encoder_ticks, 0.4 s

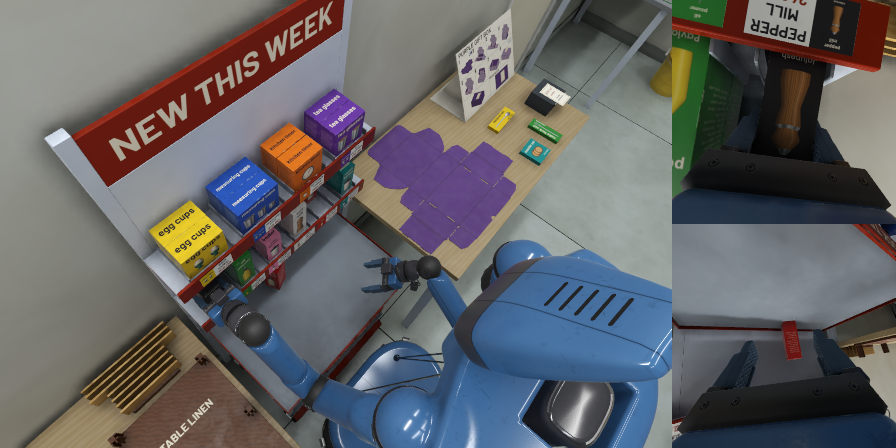R joints 8 -25 143 32 -79 -38, 398 -142 830, 63 44 -64, -57 82 0, 79. L joints 8 26 124 8 -86 -4, 660 271 1048, 90 0 -44, 0 100 0, 61. Torso joints 538. Base. Camera 191 387 2160, 28 -40 -87, -74 -67 7
2137,1766,3673,2414,1150,1621,79,2143,2340,3458,2133,1071,2000,61,538,0,0,2048

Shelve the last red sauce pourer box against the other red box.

2137,1766,3673,2414,1150,1621,79,2143,2338,3462,2134,1069,2001,74,538,0,0,2048
